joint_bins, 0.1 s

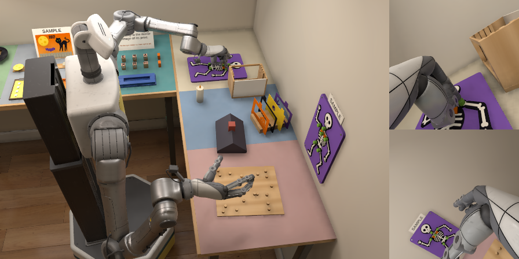R joints -9 26 54 144 -122 60 -93, 434 -403 295, 84 54 3, 54 -84 0, 104, tips 9 -10 133, 25 112 135, 7 113 135, -11 113 131. L joints 27 74 -32 102 -144 33 -128, 675 389 38, 44 -9 -89, -90 0 -44, 0, tips 22 -47 87, 19 -50 134, 6 -47 81, -11 -43 71. Torso joints 633. Base. Camera 148 -1020 1233, 16 64 -75, 97 -25 0

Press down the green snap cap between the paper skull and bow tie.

128 128 128 128 128 128 128 255 128 128 128 128 128 128 128 128 128 128 128 128 128 128 128 128 128 128 128 0 128 128 128 128 128 128 128 128 128 128 128 128 128 128 128 128
